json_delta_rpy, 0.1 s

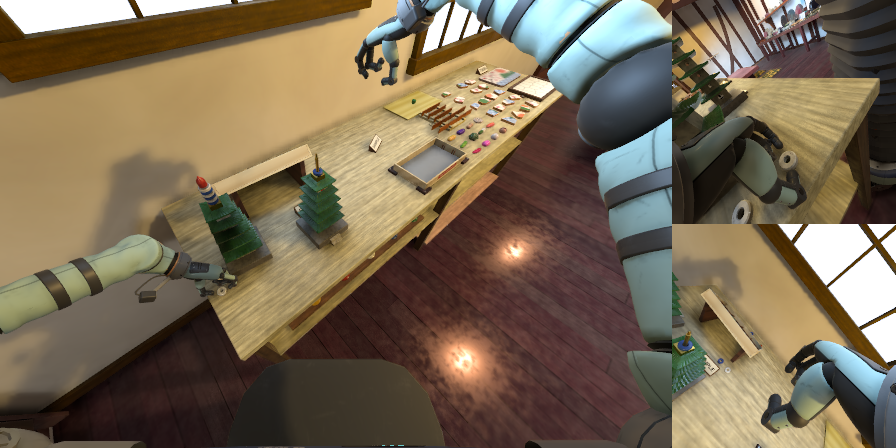R 660 -81 394, 0 0 -100, 70 72 0, 22, tips 14 16 91, 14 63 92, 5 36 62. L 356 306 1, -24 -9 -97, -35 94 0, 21, tips 14 -16 91, 14 -63 91, 5 -37 62. Base. Head 0 46. Camera 141 1 595, 60 0 -80, 0 -100 0

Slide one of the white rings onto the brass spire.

{"left": {"grip": 0.25, "thumb": {"thumb_x": 0.0, "thumb_y": -2.5, "thumb_z": 0.0}, "index": {"index_x": 0.4, "index_y": 2.5, "index_z": 0.3}}}
